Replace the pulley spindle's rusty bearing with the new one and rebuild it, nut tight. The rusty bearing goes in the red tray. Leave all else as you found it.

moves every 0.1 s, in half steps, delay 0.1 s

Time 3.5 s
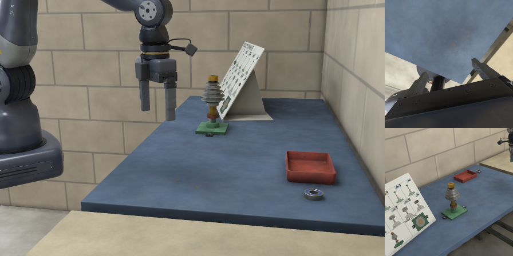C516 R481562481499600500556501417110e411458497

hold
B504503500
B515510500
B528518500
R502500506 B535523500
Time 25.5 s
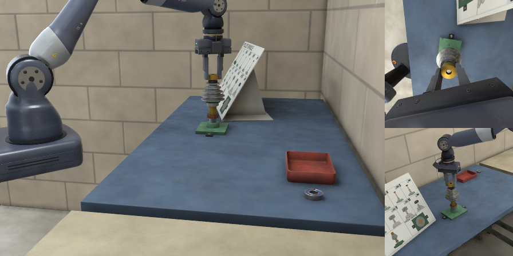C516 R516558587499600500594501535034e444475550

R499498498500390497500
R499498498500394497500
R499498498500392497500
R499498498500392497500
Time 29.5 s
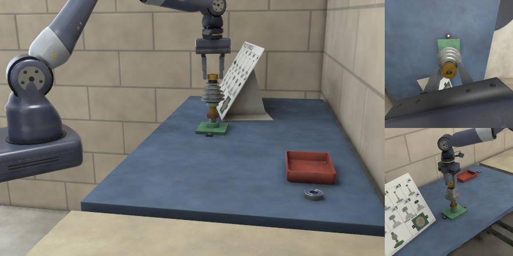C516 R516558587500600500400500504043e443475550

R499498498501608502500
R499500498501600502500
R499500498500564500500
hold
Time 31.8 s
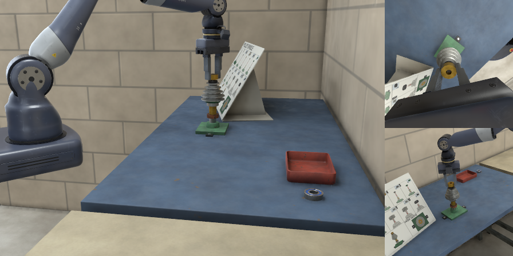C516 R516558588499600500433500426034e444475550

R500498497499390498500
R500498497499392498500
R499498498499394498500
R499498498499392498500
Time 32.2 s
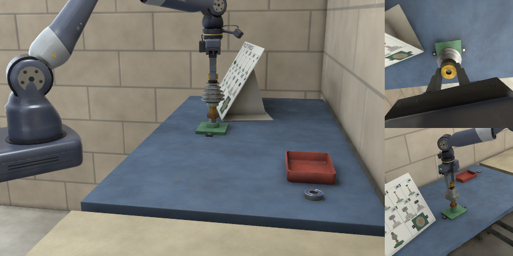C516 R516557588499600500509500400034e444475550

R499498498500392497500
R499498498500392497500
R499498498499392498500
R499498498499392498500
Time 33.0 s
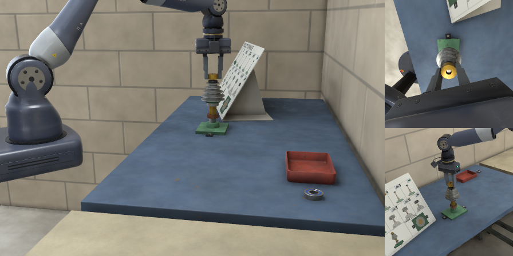C516 R516557587499600500599501517034e444475550

R499498498500394497500
R499498498500392497500
R499498498500390497500
R499498498500392497500
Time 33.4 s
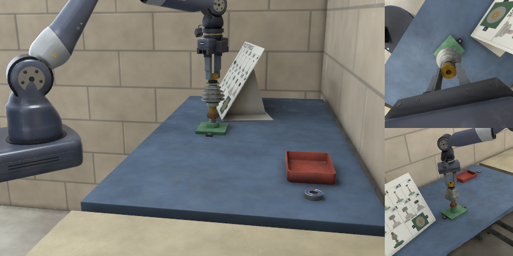C516 R516557587499600500555501583034e444475550

R499498498500392497500
R499498498500400497500
R499498498500438497500
hold
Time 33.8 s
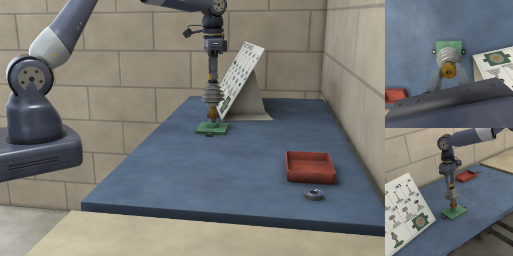C516 R516557588499600500483500599034e444475550

hold
hold
R499498498500500500510
R499498498500500500509
hold
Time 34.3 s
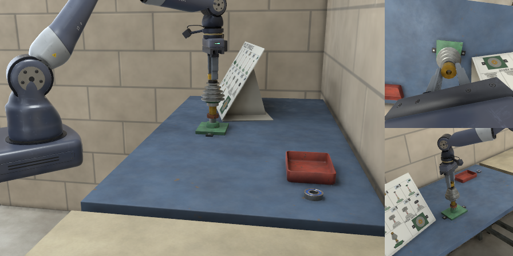C516 R516557588499600500479500598037e444475550

hold
R499498498502524499500
R499498498502566499500
R499498498500596500500
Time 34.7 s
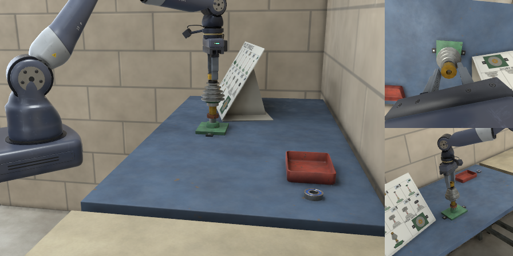C516 R516557588500600500487500599043e443475550

R499498498500606500500
R499500498500606500500
R497498500502604499500
R497498500502606499500
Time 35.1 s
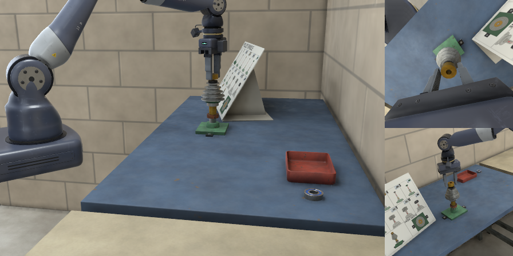C516 R516557587500600500559500581043e443475550

R499498498501606502500
R499498498501606502500
R499498498500604500500
R499498498502606499500
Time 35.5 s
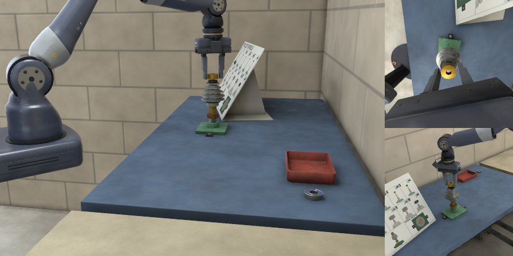C516 R516557588500600500599500514043e443475550

R499500498502604499500
R498500497501606502500
R499498498501606502500
R499498498502606499500
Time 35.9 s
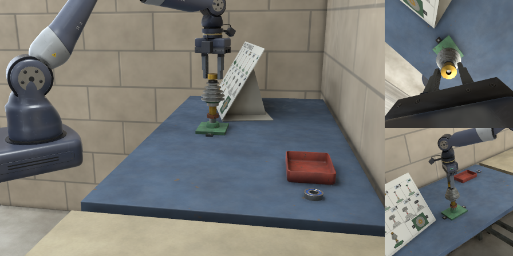C516 R516557587500600500579500438043e443475550

R497498500502604499500
R499498498501606502500
R499498498501606502500
R499500498502604499500
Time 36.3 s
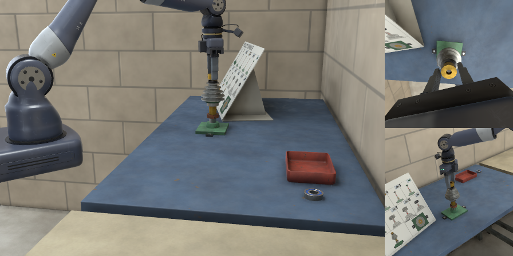C516 R516557588500600500509500400043e443475550

R499498498502604499500
R499498498500604500500
R499498498500604500500
R497498500502606499500
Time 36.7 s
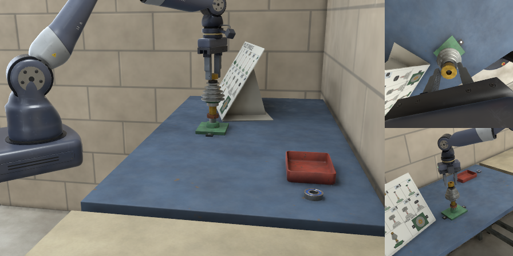C516 R516557587500600500435500424043e443475550

R499498498503608500500
R499498498503606500500
R499500498500604500500
R497498500500580500500
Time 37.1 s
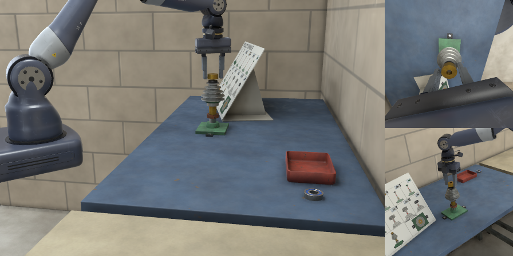C516 R516557587500600500400500495043e443475550

R499498498500538500500
hold
hold
R499498498502500499460
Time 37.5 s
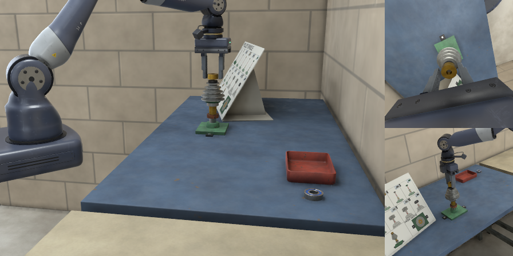C516 R516557587500600500405500531043e443475550

R499498498502500499460
R499498498500500500460
R499498498500500500465
hold
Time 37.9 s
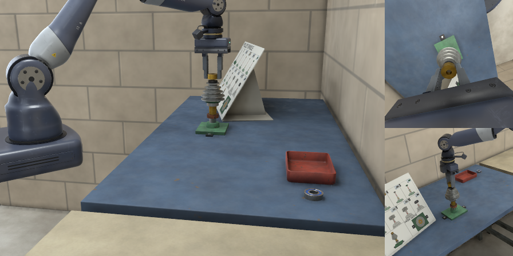C516 R516557587500600500405500532035e443475550

hold
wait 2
R499498498500454500500
R499498498499410498500
R499498498499394498500
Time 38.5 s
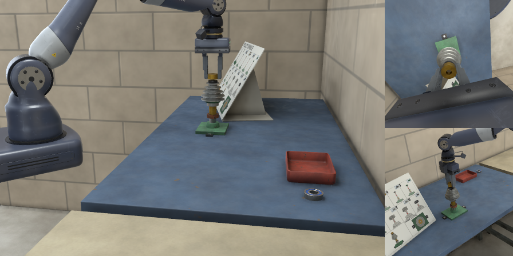C516 R516557587500600500400500508034e443475550

R499498498499394498500
R499498498499394498500
R499498498499394498500
R499496498499396498500
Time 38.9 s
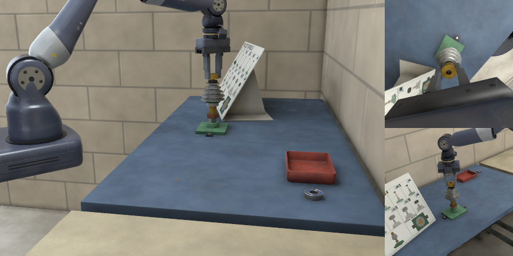C516 R516557588499600501425500434034e443475550

R499496498499394498500
R499496498498394497500
R499496498498394497500
R499496498499396498500
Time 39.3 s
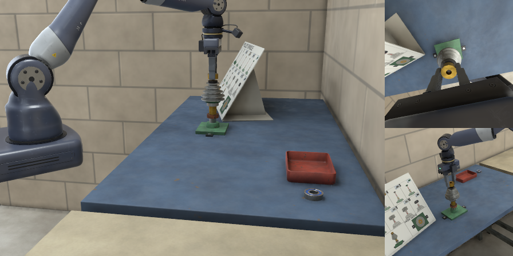C516 R516557588500600500495500400034e443475550

R499496498499392498500
R499496498499392498500
R499494498499394498500
R499494498499394498500
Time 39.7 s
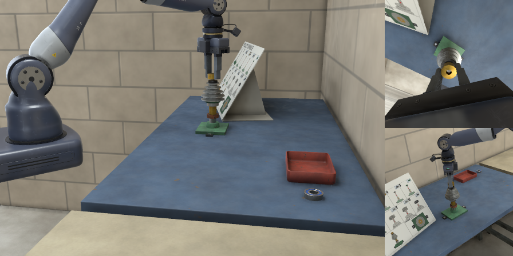C516 R516557588499600500569501427034e443475550

R499494498499394498500
R499494498499396498500
R499494498499394498500
R499494498500396497500
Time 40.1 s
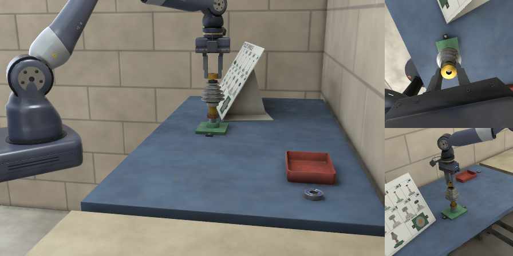C516 R516557588499600500600501499034e444475550

R499494498500392497500
R499492498499394496500
R499492498500396497500
R499492498500394497500
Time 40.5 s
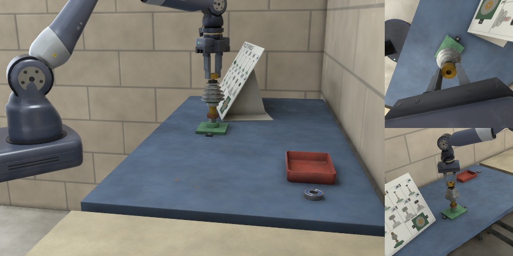C516 R516557588499600500577501564034e443475550

R499492498500394497500
R499492498500394497500
R499496498499404498500
R499500498500440500500
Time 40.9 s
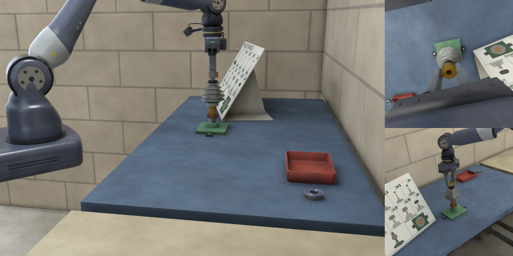C516 R516556587500600500506500600034e443474550

R499500498500478500500
hold
hold
R499486498
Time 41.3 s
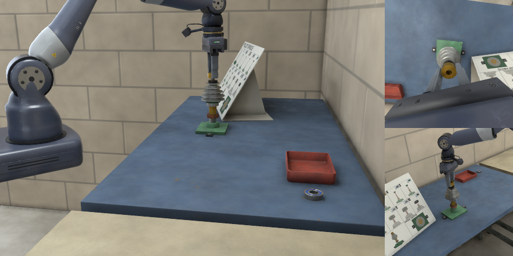C516 R516556587500600500479500598034e443475550

R498472497
R498454494500506500500
R499444488500514500500
R501452480500526500500
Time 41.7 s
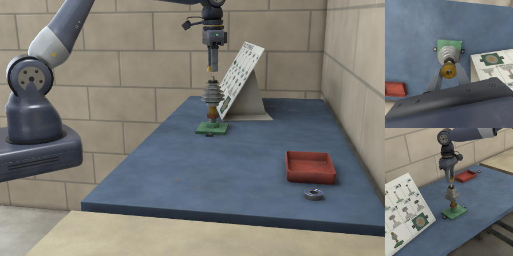C516 R516549587500600500483500598034e442473549

R503470473501534502500
R505482472501538502500
R503490473500536500500
R503498473499536498500
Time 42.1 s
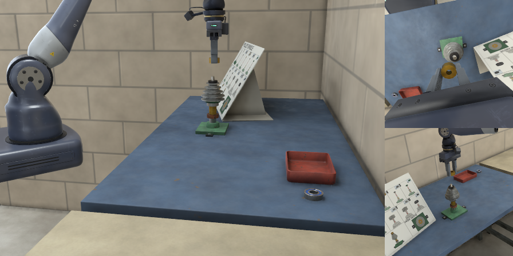C516 R517543582500600500508500600034e441472546

R505506472500538500500
R503516473500538500500
R503524473500536500500
R503534473500536500500
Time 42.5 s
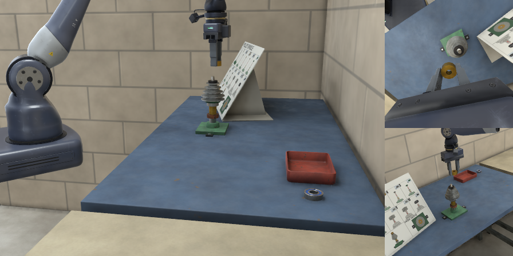C516 R518546576500600500536500593034e441471544

R505544472500538500500
R503550473500536500500
R503554473500536500500
R503556473502536499500
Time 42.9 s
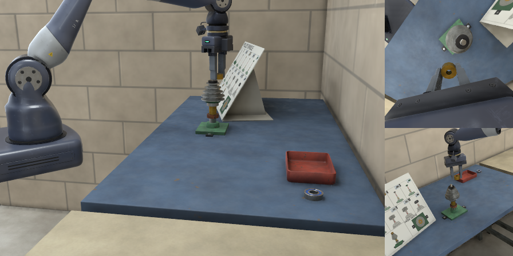C516 R519556570500600500561500579034e443472542

R503556473502536499500
R503556473500538500500
R504556475500536500500
R503554473500536500500
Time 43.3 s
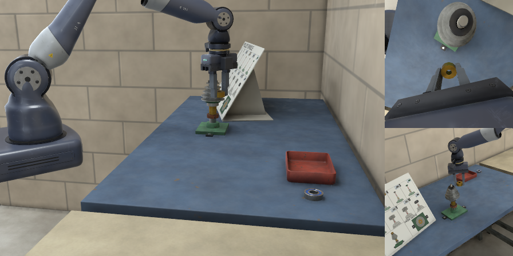C516 R521569565500600500581500559034e447475541

R503556473500538500500
R503556473500536500500
R503558473500536500500
R504562475499534498500
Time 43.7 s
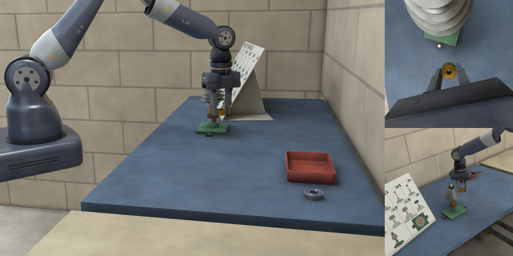C516 R522582559499600500594501534034e451479540

R504570478499532498500
R502564486502520499500
R500550493502508499500
R498536497
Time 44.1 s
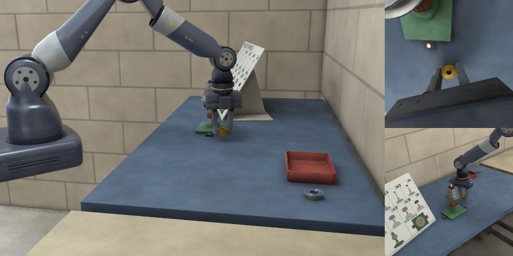C516 R523597555500600500599500515034e457484539

R497522500
R497508500
hold
hold
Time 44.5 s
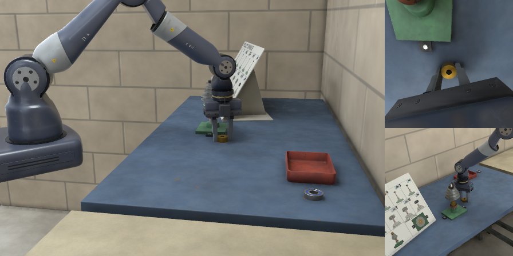C516 R522601555500600500599500515034e460487539

R499500498500500500518
hold
hold
hold
R497500500
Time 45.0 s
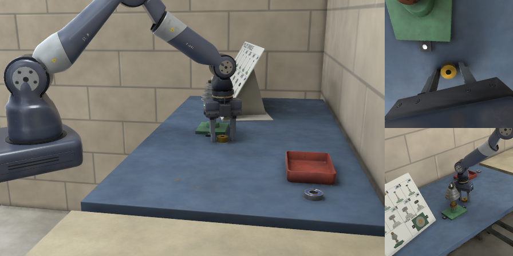C516 R523601555500600500599500515052e460487539

hold
R497490500
R498472501500502500500
R497446507500508500540
R496424515500516500540
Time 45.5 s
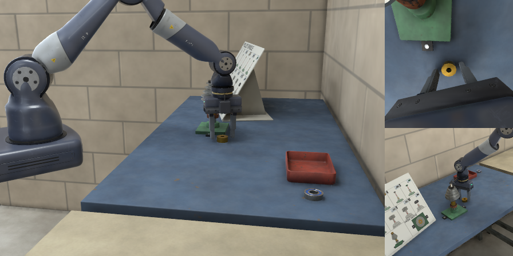C516 R522597555500600500599500513053e459486539

R493412522500526500539
R492408527500532500500
R493406532500534500500
R491406533500536500500
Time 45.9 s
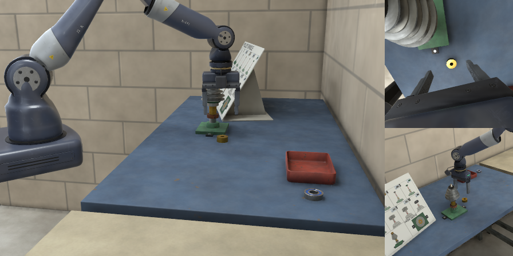C516 R521578561500600500600500493089e451478540

R491408533501536502500
R493412532501536502500
R492424530500536500500
R490438531502536499500
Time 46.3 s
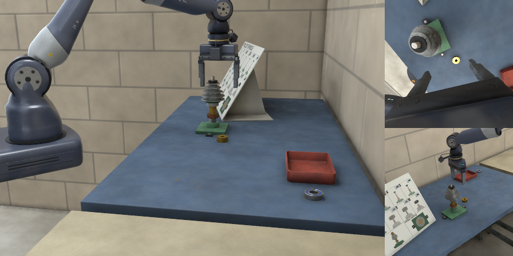C516 R520559568500600500594500465096e445473541

R492454530502536499500
R493468532501536502500
R493480532501536502500
R493490532500536500500
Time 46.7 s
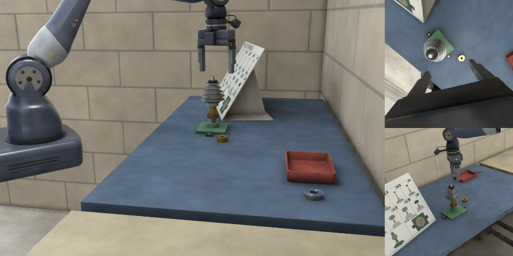C516 R518550575500600500580500441096e442472543

R493496532500536500500
R492498530500536500500
R492510530502534499500
R492530530502534499500
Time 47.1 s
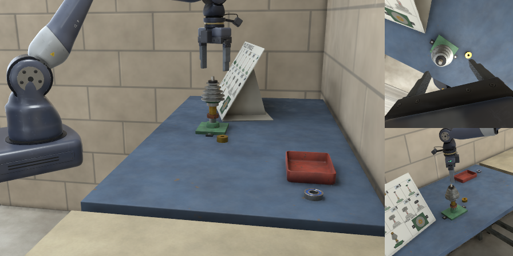C516 R517549583500600499561499421096e442473547

R494552523501528502500
R496572515501518502500
R497578507500508500500
R500572503
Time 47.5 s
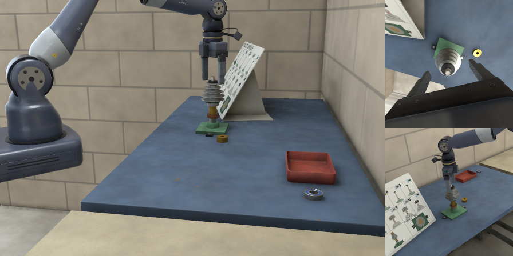C516 R516562587499600500546500411096e444476550

R500556500502500499500
R498540497
R498520497
R499508498
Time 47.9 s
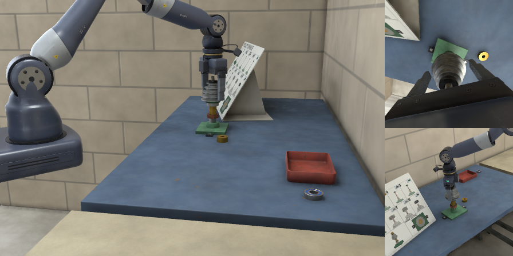C516 R516574587500600500545500411096e447479552

hold
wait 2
R497498500500500500460
R497498500500500500460
R499498498500500500460
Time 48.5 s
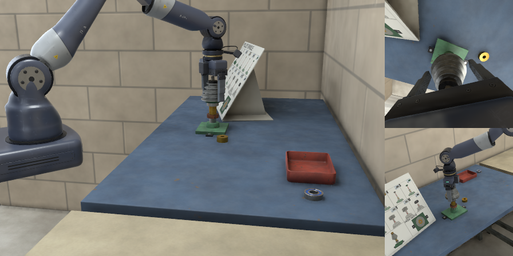C516 R516574587500600500545500411091e448479552

R499498498500500500460
R499498498500500500490
R499498498500500500490
R499490498500500500490
R499474498
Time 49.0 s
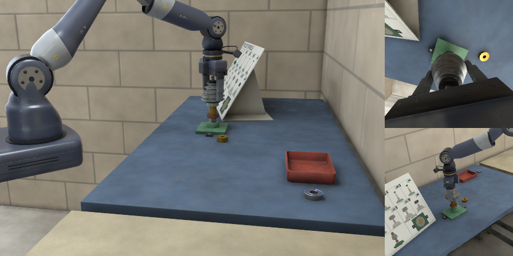C516 R516574588500600500545500411079e448479552

R499452498
R499432498
R499420498
R499416498
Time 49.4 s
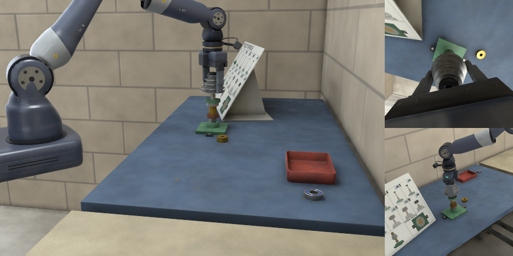C516 R516565588500600500545500411079e445477551

R495420486500502500500
R488434465500506500500
R480460443500510500500
R473500423500512500500
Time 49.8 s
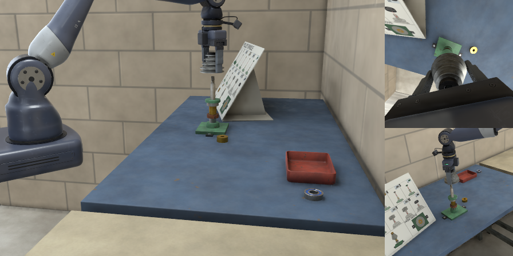C516 R515549584500600500544500410079e440472547

R473538423500512500500
R477560433500512500500
R480570440500512500500
R480574443500510500500
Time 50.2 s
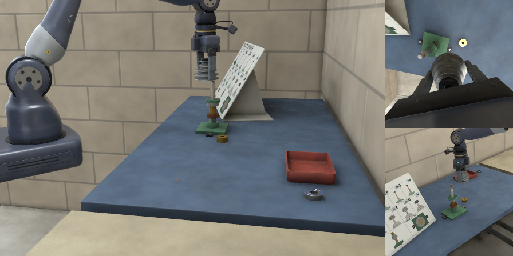C516 R510556569500600500535500406079e436467540

R480578443499510498500
R480576443499512498500
R480576443500512500500
R481576445500512500500
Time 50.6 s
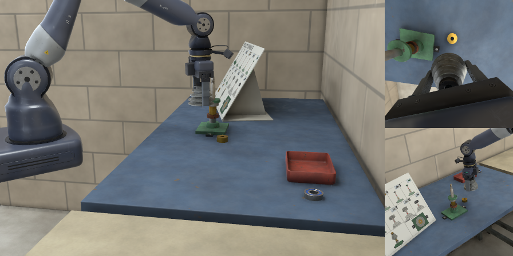C516 R506574556500600500527500404079e438467537

R484576453500510500500
R486578459500508500500
R491568472500506500500
R494550487
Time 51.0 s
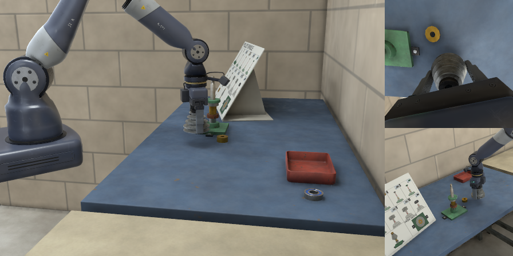C516 R502592546500600500519500402079e444472534

R498534497
R499522498
R500510500
R497502500
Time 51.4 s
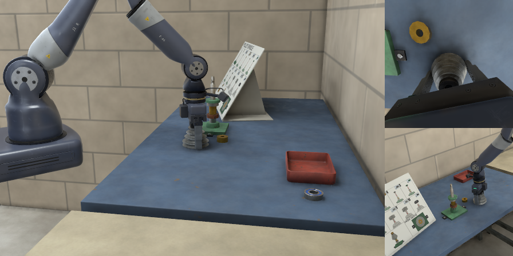C516 R502601544500600500518500402079e450476534

hold
hold
R499502498500500500518
hold
hold
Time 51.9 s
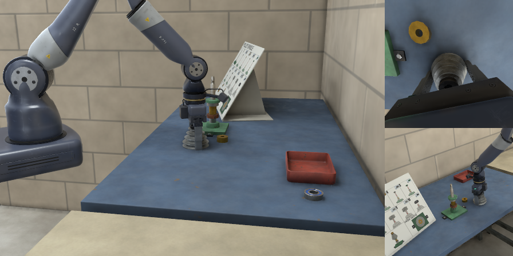C516 R502601544500600500518500402079e450476534

R498502501
hold
hold
R497492500
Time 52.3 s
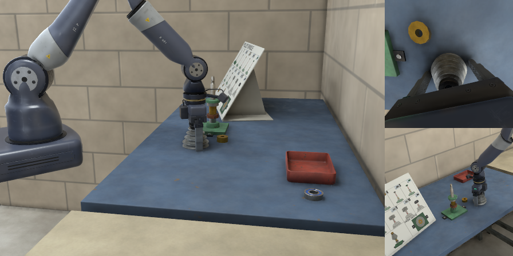C516 R502601544500600500518500402096e450476534

R497474500
R501446504500500497500
R502422513501498492500
R501414526503494483500
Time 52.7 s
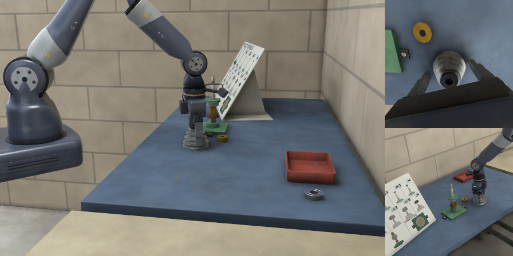C516 R502596545501600500518500402097e446473533

R503420542504490475500
R507438551507488471472
R507454556508486470500
R507466556510486469500
